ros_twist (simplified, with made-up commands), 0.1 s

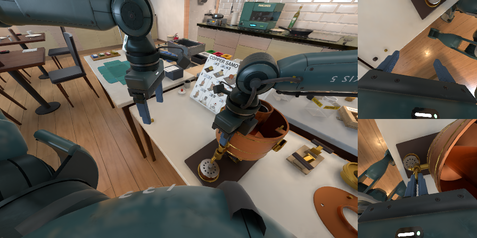R 358 -22 202, 0 0 -100, 84 -54 0, 6. L 330 200 282, 0 0 -100, -99 -15 0, 90. Base. Head 22 45. Camera 105 30 506, 66 26 -70, 37 -93 0

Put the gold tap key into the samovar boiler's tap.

right_twist: {linear: {x: 0.002, y: 0.001, z: -0.027}, angular: {x: 0.00, y: 0.00, z: 0.00}}
right_gripper: {position: 0.000}
left_twist: {linear: {x: 0.000, y: 0.000, z: 0.000}, angular: {x: 0.00, y: 0.00, z: 0.00}}
left_gripper: {position: 0.090}
cmd_vel: {linear: {x: 0.000, y: 0.000}, angular: {z: 0.00}}
head: {pan: 0.00, tilt: 0.00}
